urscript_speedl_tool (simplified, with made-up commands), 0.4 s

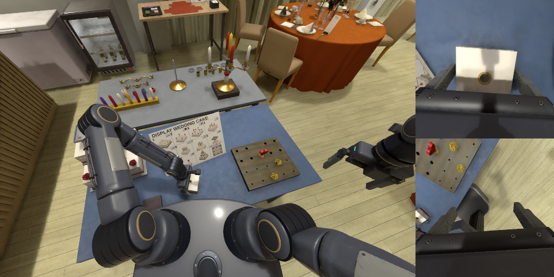R 433 449 168, 0 100 0, 83 0 -55, 110. L -94 827 261, 24 97 -3, -13 0 -99, 110. Base. Head -1 56. Camera 827, 0 83 56, 100 0 0

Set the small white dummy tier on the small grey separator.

right: speedl(in_tool([0.000, 0.000, 0.000, 0.00, 0.00, 0.00]), a=5)
right: rq_move(0)
left: speedl(in_tool([0.000, 0.000, 0.000, 0.00, 0.00, 0.00]), a=5)
left: rq_move(56)
set_base([0.000, 0.000, 0.000])
set_head([0.00, 0.00])
